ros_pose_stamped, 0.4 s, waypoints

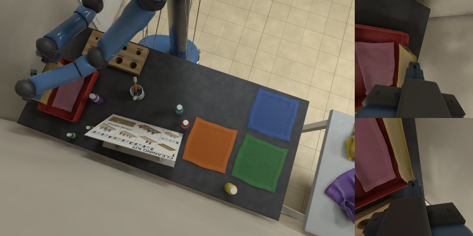R 648 83 166, 36 -34 -87, 64 -59 49, 4. L 783 230 166, 36 -34 -87, 63 -59 50, 5. Base. Camera 234 805 1188, -7 -16 -98, -92 40 0
right_pose: {position: {x: 0.6480, y: 0.0834, z: 0.1663}, orientation: {x: 0.885, y: 0.388, z: 0.100, w: 0.236}}
right_gripper: {position: 0.0044}
left_pose: {position: {x: 0.7832, y: 0.2297, z: 0.1664}, orientation: {x: 0.886, y: 0.386, z: 0.102, w: 0.238}}
left_gripper: {position: 0.0046}
base: {forward: 0.0000, left: 0.0000, turn_left: 0.000}

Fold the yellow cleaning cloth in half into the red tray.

right_pose: {position: {x: 0.6271, y: 0.1035, z: 0.1238}, orientation: {x: 0.888, y: 0.386, z: 0.099, w: 0.229}}
right_gripper: {position: 0.0000}
left_pose: {position: {x: 0.7623, y: 0.2488, z: 0.1244}, orientation: {x: 0.888, y: 0.387, z: 0.099, w: 0.229}}
left_gripper: {position: 0.0000}
base: {forward: -0.0001, left: 0.0001, turn_left: 0.000}
